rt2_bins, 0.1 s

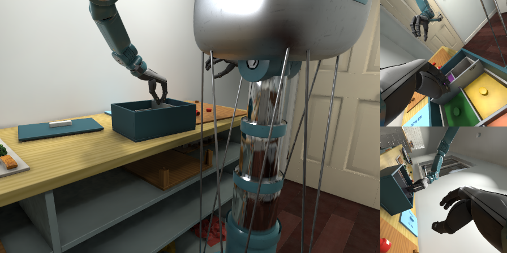R 418 -165 1019, 61 51 -60, 0 77 64, 47, tips 15 16 124, 24 78 125, 7 78 125. L 423 100 905, 1 -14 -99, -7 99 -14, 0, tips 15 -41 123, 24 -53 125, 7 -53 124. Base. Camera -415 565 1068, 78 -57 -27, -59 -81 2

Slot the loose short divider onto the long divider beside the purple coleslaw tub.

0 128 128 128 128 128 128 129 128 128 128 128 128 128 128 128 128 128 128 127 128 128 128 255 128 128 128 128 128 128 128 128 128 128 128 128
